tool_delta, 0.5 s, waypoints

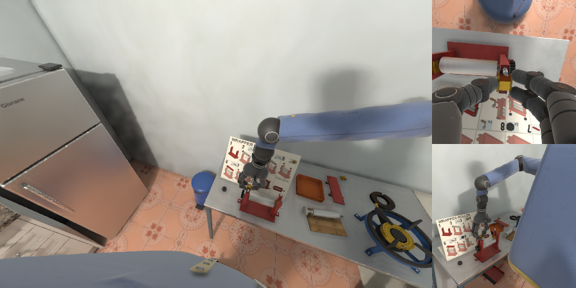R 170 674 378, -5 100 -2, -94 -4 33, 18, tips 0 -20 175, 15 20 178, -15 20 178. Camera 876, 0 70 71, 100 0 0

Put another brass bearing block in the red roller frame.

R500500512500500500485t500528487i500473488m500473488
